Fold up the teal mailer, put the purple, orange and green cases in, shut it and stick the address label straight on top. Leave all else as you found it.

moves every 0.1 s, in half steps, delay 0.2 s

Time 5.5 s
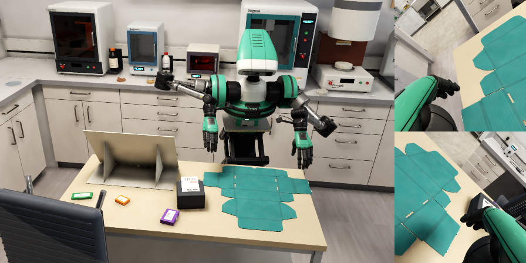C526 R527705630500600500507500400096t515488623i521606624m504606625r487607622l472604602e459651710 L625709602500600501494499600096t515512623i521394624m504394625r487393622l472396602e682698675

hold
Lm500502500
Li498500500m500519499r500511501l500502501
Li496500500m500544485r500542494l502524507
Li495500500m501555462r502563467l506554496
Lm502540457r503550448l507560468
Li498500500m502517470l505538455
Ll501511465
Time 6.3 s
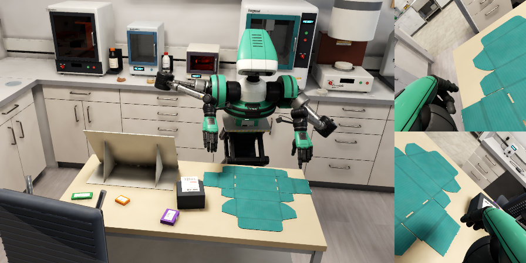C526 R527705630500600500507500400096t515488623i521606624m504606625r487607622l472604602e459651710 L625709602500600501494499600073t515512623i516396624m505453590r489457590l477451597e682698675

Lm500501494l500500486
Li500501500m500500495r500499495l500499494
R510506489500494500500t500506501i500494501m500494500r500494500l500496502e508476488 L488506510500504500500t500494501i500506501
R527518472500484500500t500511501i500489501m500489500r500489500l500492504e527436465 L471518528498508499500t500489501i500511501
R542530460502476501500t500512503i500494502m500495500r500493500l500495503e543416445 L459530538497510501500t500488501i500514498
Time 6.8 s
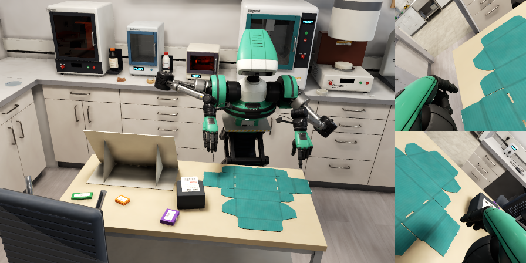C526 R527706630500600500508500400096t515489623i521604625m504605625r487605622l472603603e460650709 L624709602500600501495499600068t515511623i515397624m506457575r490460567l479462560e682699675

R549532454500474500500t500502500i500499500r500499500l500503499e547432434 L454532541497512501500t500489499i500514492
R561542441500466500500t500500499i500499500m500501500r500498500l500501500 L441542553497516501500t500489493i500514485
R575550427500458500500t500513500i500492500m500495500l501497502 L423548566496520501500t500487485i500511486
R585560418500452500500t500499499i500506498m500499500r500499500l500499501 L413558577496522501500t500490484i500503492
R590560415501450498500t500498500i500505498m500497500r500499500l500497501e571524385 L412558579496524501500t500497491i501502497
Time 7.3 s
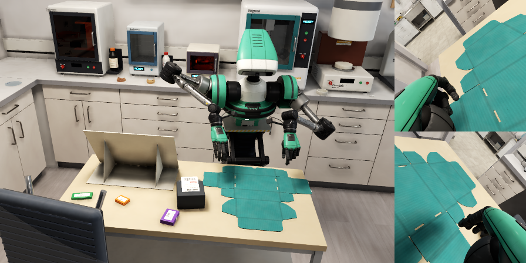C526 R541716616499600502535502406080t515501625i521593628m504598625r488596622l472599605e474633689 L610719615500600498507502600035t516490617i516422611m506457574r490460566l479461560e680705679

R586558420501450498500i500502498e560550398 L412558579496524501500t500500499i500499500
R577554428499450497500e553564413 L413556575495524502500t500495500i501505498m500500499r500500498l500499499
R562542439499450497500l501498501 L440540555497516501500t500498499i500499500m500499500r499500500l500499500
R549532452499452497500 L474516525t500494497i500504498m500500499r500500499l500500499
R529520472499466497500 Lt500500498i499499500m500500501r500500501l501500500
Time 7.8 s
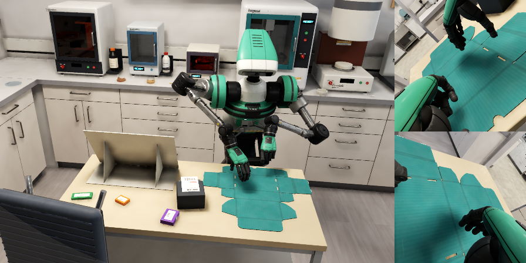C526 R562730597498600503572504430081t515499625i521595625m504595625r488596622l472596606e489644664 L589733633498600493526507596027t516483609i516425607m506456574r490460565l478461559e675714682

Rl500502500 L501498498499500502500i500499500
hold
R498498499
hold
hold
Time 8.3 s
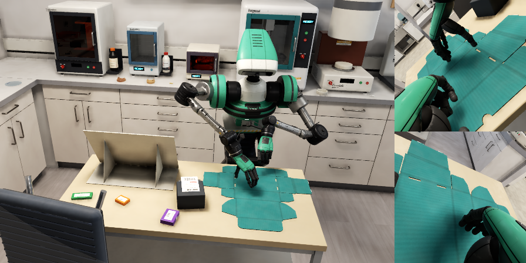C526 R565732593498600502581502442081t515499625i521595625m504595625r488596622l473595607e491651661 L589733634498600493527507596027t516482607i516423607m506456575r490460566l479461559e675714682

R501510503
R504522506499500502500
R504522506
hold
hold
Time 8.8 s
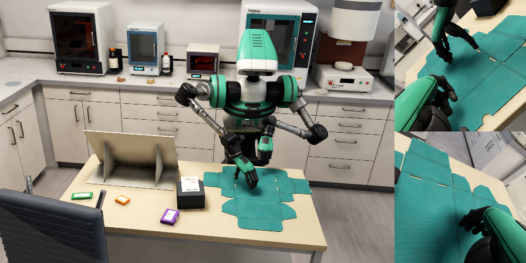C526 R566736594497600501581503442081t515499625i521595625m504595625r488596622l473595607e492652660 L589733634498600493526507596027t516482607i516423607m506456575r490460566l479461559e675714682

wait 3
R500502500
R500506500
R500510500
R500510500
R499510502
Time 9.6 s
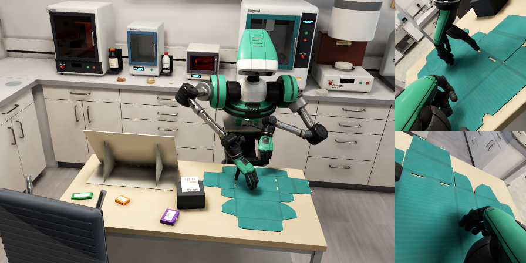C526 R566737594498600501581503442081t515499625i521595625m504595625r488596622l473595607e492653659 L589733634498600493526507596027t516482607i516423607m506456575r490460566l479461559e675714682

R499508502
R499510502
R500510500
R500498500
hold
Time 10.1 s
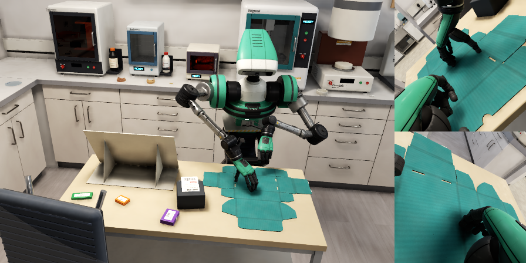C526 R566739594498600501581502442081t515499625i521595625m504595625r488596622l473595607e492653659 L589733634498600493526507596027t516482607i516423607m506456575r490460566l479461559e675714682

hold
hold
hold
hold
L502516501
L501532503
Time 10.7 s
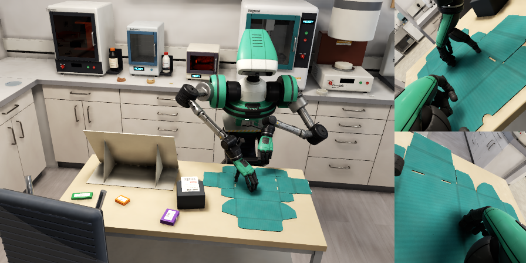C526 R566738594498600501581503442081t515499625i521595625m504595625r488596622l473595607e492653659 L589733634498600493526507596027t516482607i516423607m506456575r490460566l479461559e675714682

L503542503
L503540503
L504524501
hold
L500500500
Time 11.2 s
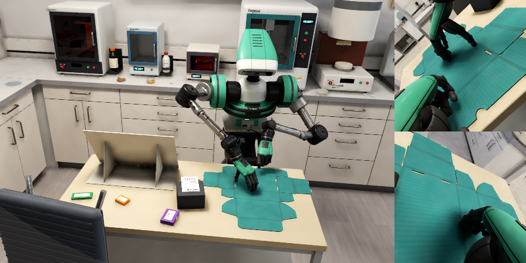C526 R566739594498600501581503442081t515499625i521595625m504595625r488596622l473595607e492653659 L589741634498600493526507596027t516482607i516423607m506456575r490460566l479461559e676717686

hold
R500504500
R500522500
R499538502
R497544503
Rm500504502
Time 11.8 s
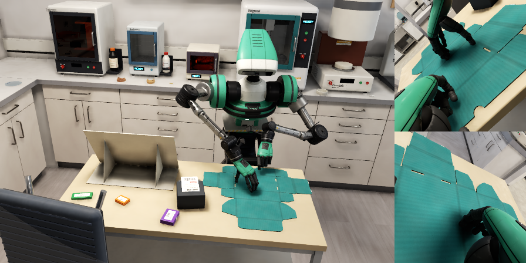C526 R567739593499600499581500442079t515499625i521595625m504592624r488596622l473595607e492654659 L589741635498600493526507596027t516482607i516423607m506456575r490460566l479461559e676717686

Ri500501501
Rm500505502
Rm500506502
Rm499507502
Rm499508501
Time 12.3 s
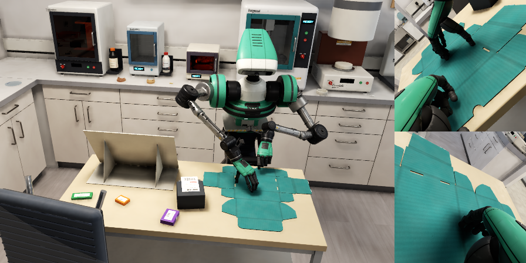C526 R567739593501600498581499441079t515498625i521594626m504592625r488596622l473595607e492655659 L589741635498600493526507596027t516482607i516423607m506456575r490460566l479461559e676717686

R494546504i500502499 L500506494
Rt501500499m499509501 L498510493
R494544504i501503499m499510501 L500512494
L500512494
Rm499511502 L500512494
Rt501500501m499511502 L500510494
Rm499512502 L500510494
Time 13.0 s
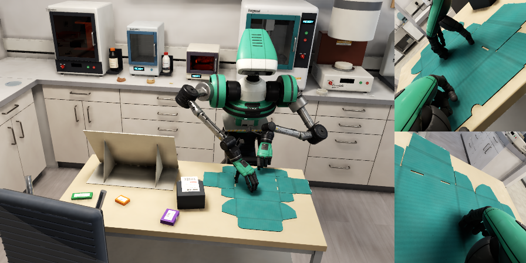C526 R566739593500600498581499441080t515498624i521595625m504592624r488596622l473595607e492655659 L589743635498600493526508596027t516482607i516423607m506456575r490460566l479461559e676717687

L500510494
Ri500499500m499514502 L500510494
Rt501501500 L501510492
Rm499515502 L500502494t501501500
Rm499516502
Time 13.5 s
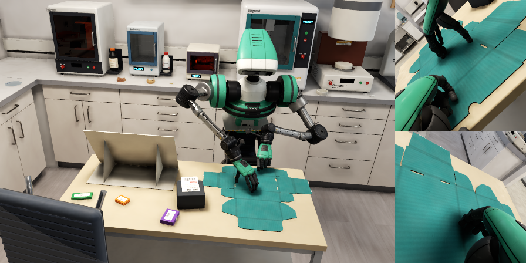C526 R567739593500600498581499441081t515498624i522596625m504592624r488596622l473595607e492654659 L589745635498600493527508596027t515482606i516423607m506456575r490460566l479461559e676718688

hold
Rt501501501m498517502
hold
hold
Rt501500500m498517501 L500504481
Rm498518501 L499504472
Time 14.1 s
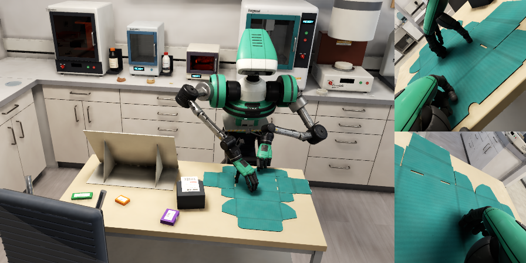C526 R566739594500600498581499441080t515499625i522596625m504592625r488596622l473595607e492654659 L589745635498600493526508596028t516483607i516423607m506456575r490460566l479461559e676718687

L500504477
L500504487
Rm498519500 L501504492
Lt499500500
Rt501499500
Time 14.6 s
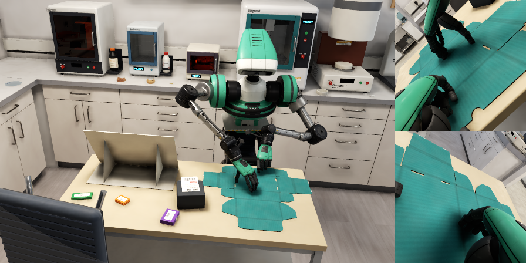C526 R566739594500600498581499442080t515499625i522596625m504593625r488596622l473595607e492654659 L589745632498600493526508596028t516483607i516423607m506456575r490460566l479461559e676717686

Rm498520500
hold
Rt502499500
Rt502498500 L501506492
Rm498521500 L502508488
hold
Rm498521499 L501510490
hold
Rt502497499 Lt501499500
hold
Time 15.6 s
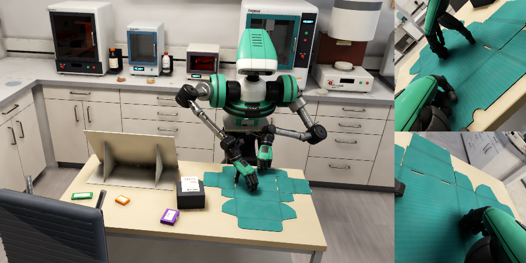C526 R566739594500600498581499442080t515500625i522596625m504594625r488596622l473595607e492654659 L589745632498600493526507596028t516483607i516423607m506456575r490460566l479461559e676717686

Rm499514500 L500508489
Ri499499501 L499508485
Rm500513501
Rm500512501 Lt501500500
Rm500509501 L500504487
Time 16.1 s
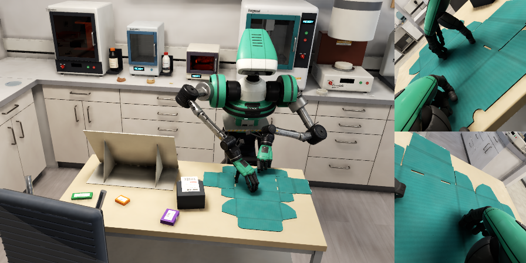C526 R566739594500600498581499442084t515499624i521596625m503600625r488596622l473595607e492655659 L589745631498600493527507596028t516483607i516423607m506456575r490460566l479461559e675717686

R497546503m500508501 L500498487
Rt502498501m500507501 L501486485t500499499
Rm500506502 L499474485t500498499
Rm500506501 L499464480
Rt501505501m500502501 L497460473t499497498
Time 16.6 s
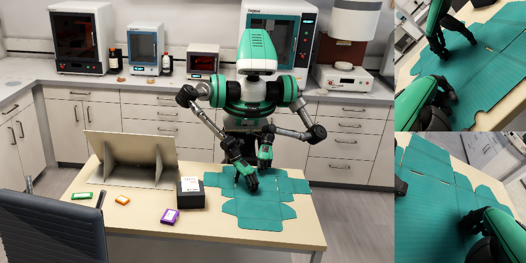C526 R567739593500600497581498441084t515498625i521595626m504600625r488596622l473595607e492655659 L589742631498600493527507596030t517485608i516423607m506456575r490460566l479461559e675717685

Rt501515501i500495501m500498501 L496462469
Rt501525500i500490501m500495501 L497464467t499500500
Rt501530499i500487501m500493501 L499476472
L500490483
Rt501525500i500488501 Lt500501500
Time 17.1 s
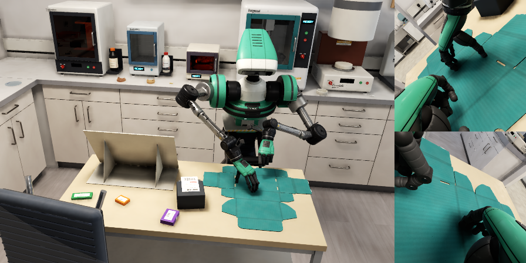C526 R567739593500600498581499441081t515501625i521595626m504599625r488596622l473595607e493654659 L588732625498600493526508596027t516482606i516423607m506456575r490460566l479461559e672714680

Rt501515500i500490500
Rt501508500i500493500m501494500
Rt501504500i500495500m501495500
Rt501500500i500498500m501497500 L501506498
Rt501499500i501499500m500497501 L501522520
Rt501498500i501500500 L501536539e517510523
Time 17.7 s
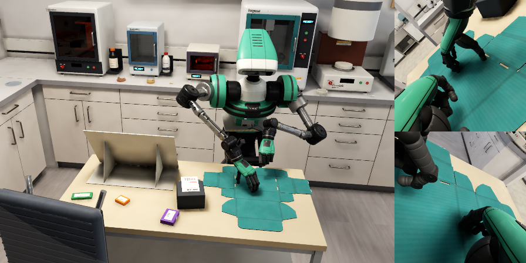C526 R567739593499600499581500441075t514505625i520593625m504597624r488596622l473595607e493654658 L589732624498600493526508596028t516483606i516423607m506456575r490460566l479461559e672714680

Rt501497500 L502538541
L502534530
Rt501496500i501501501 L501536515
Rm500498501 L500534500
L498522493503500499500
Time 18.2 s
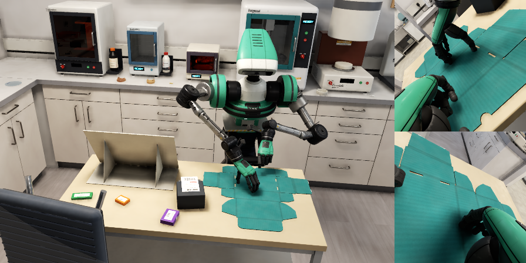C526 R567739593499600499581500441075t514504625i520593625m504597624r488596622l473595607e493654658 L589739633498600493526508596028t516483606i516423607m506456575r490460566l479461559e676717686

Rt501495500 L498510493
hold
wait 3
L499502496
L499500496
hold
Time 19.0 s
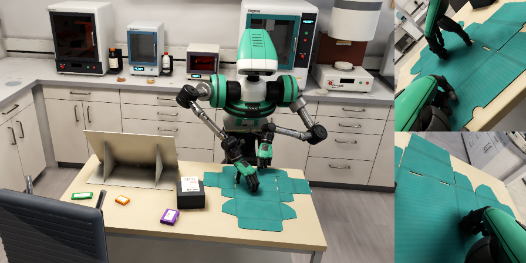C526 R567739593500600499581499441075t514505625i520593626m504597625r488596622l473595607e493655659 L589743634498600493527507596028t516483606i516423607m506456575r490460566l479461559e676717686

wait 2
L498506495
L498508495
L498510495
L499510496
L499512496
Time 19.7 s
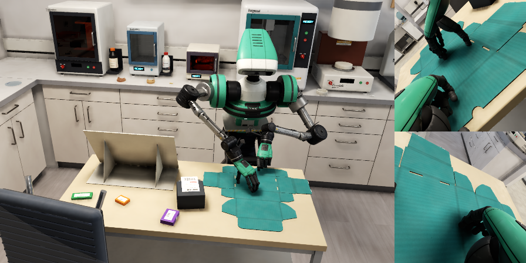C526 R567739593500600499581499441075t514505625i520593626m504597625r488596622l473595607e493655659 L589743634498600493527507596028t516483606i516423607m506456575r490460566l479461559e675717686

L499512496
L498510495
L499502496
hold
hold
hold
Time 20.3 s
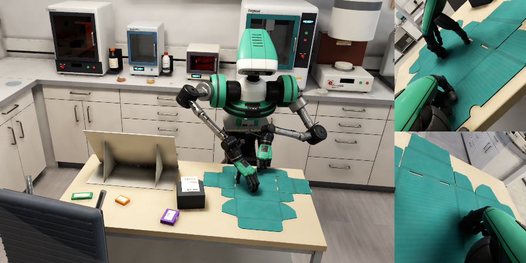C526 R567739593500600499581499441075t514505625i520593626m504597625r488596622l473595607e493655659 L589745634498600494527507596028t516483606i516423607m506456575r490460566l479461559e676718687

hold
hold
L498504482
L497504473
L497504478
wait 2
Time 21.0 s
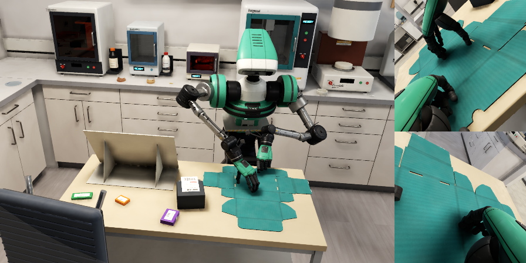C526 R567739593500600499581499441075t514505625i520593626m504597625r488596622l473595607e493655659 L589745631498600494527507596028t516483607i516423607m506456575r490460566l479461559e675717686

L498504487
L500504483
hold
L499504485t500498499
L498498487t500497499
L498490487
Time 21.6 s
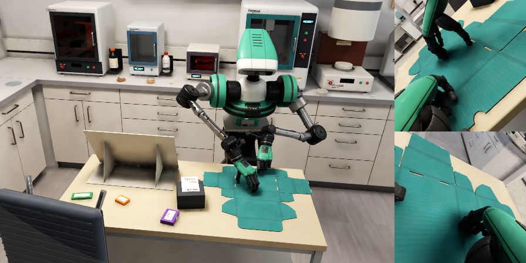C526 R567739593500600499581499441075t514505625i520593626m504597625r488596622l473595607e493655659 L589744631498600494527506596030t517485607i516423607m506456575r490460566l479461559e674717685

L497478484t499496498
L499468480t499495498
L496460475
L496458469t498494497
L495460462t498493496
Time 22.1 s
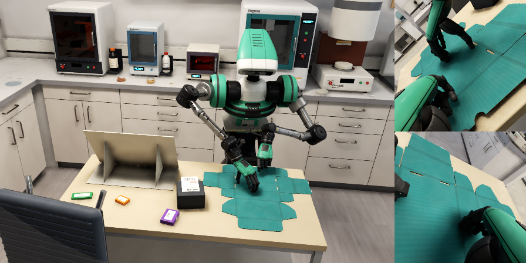C526 R567739593500600499581499441075t514505625i520593626m503597625r488596622l473595607e493655659 L589740630498600494527506596031t517486608i516423607m506456575r490460566l479461559e673716683

L495470466t500499499
L497480478t501502501
hold
L500502494t500502501
hold
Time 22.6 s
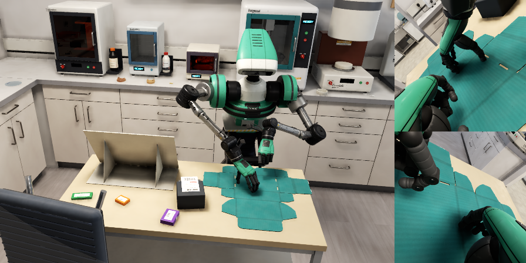C526 R567739593500600499581499441075t514505625i520593626m504597625r488596622l473595607e493655659 L588731624498600494527507596027t516482606i516423607m506456575r490460566l479461559e671713679

hold
hold
L501522520
L504538542500500500500
L504542548e525514530
L504534536
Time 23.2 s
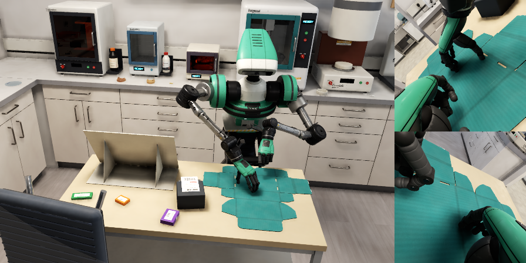C526 R567739593500600499581499441075t514505625i520593626m504597625r488596622l473595607e493655659 L588735628498600493527507596028t516483607i516423607m506456575r490460566l479461559e673715682

L503536516
L500536500
L499526496
hold
hold
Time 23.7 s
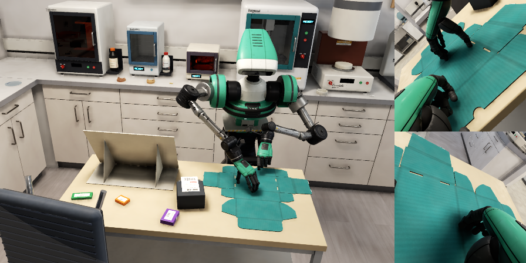C526 R567739593500600499581499441075t514505625i520593626m504597625r488596622l473595607e493655659 L589743634498600493527507596028t516483607i516423607m506456575r490460566l479461559e675717686

L498502493
hold
L498506495
L499508496
L499510496
L499510496
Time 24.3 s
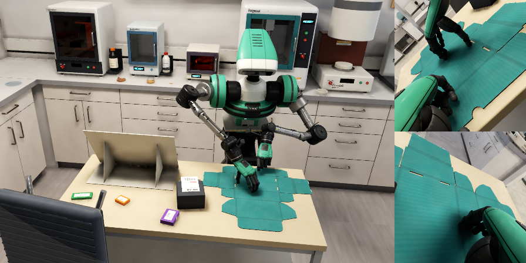C526 R567739593500600499581499441075t514505625i520593626m504597625r488596622l473595607e493655659 L589743634498600493527507596028t516483607i516423607m506456575r490460566l479461559e675718686

L498512495
L500512494
L500510494
L499502496
hold
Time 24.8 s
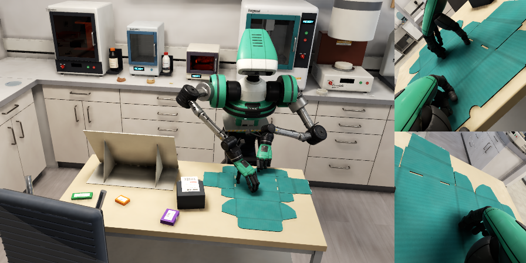C526 R567739593500600499581499441075t514505625i520593626m504597625r488596622l473595607e493655659 L589745634498600493527507596028t516483607i516423607m506456575r490460566l479461559e676718687

hold
hold
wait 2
L498504482
L499504474
L497504478
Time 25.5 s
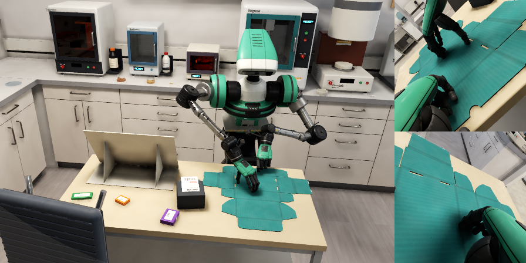C526 R567739593500600499581499441075t514505625i520593626m504597625r488596622l473595607e493655659 L589745634498600493527507596028t516483607i516423607m506456575r490460566l479461559e675718687

hold
L499504491
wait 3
L499504491t500498499
hold
hold
L500498489
L500488489
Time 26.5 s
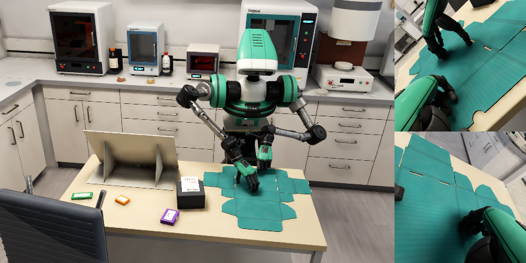C526 R567739593500600499581499441075t514505625i520593626m504597625r488596622l473595607e493655659 L589745631498600493527507596029t516484607i516423607m506456575r490460566l479461559e675718686

L498476487
L497468484t499497498
L497462478
L497460473
L496460464
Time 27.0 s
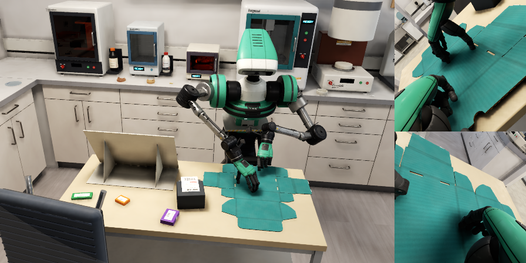C526 R567739593500600499581499441075t514505625i520593626m504597625r488596622l473595607e493655659 L589739630498600493527507596030t517485608i516423607m506456575r490460566l479461559e674716684

L495464462
L496478469t499496497
L499494480500500500500t499496497
hold
hold
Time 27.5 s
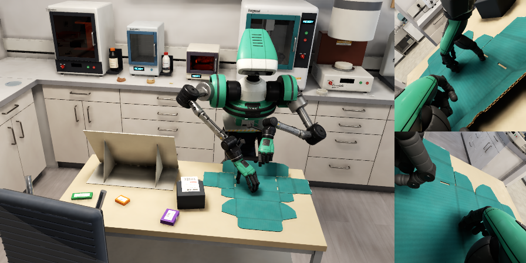C526 R567739593500600499581499441075t514505625i520593626m503597625r488596622l473595607e493655659 L588731625498600493527507596027t516482606i516423607m506456575r490460566l479461559e671714679

hold
L499500455t499500499
L501496422e487482476
L506502407t499500499e488480474
L510516414
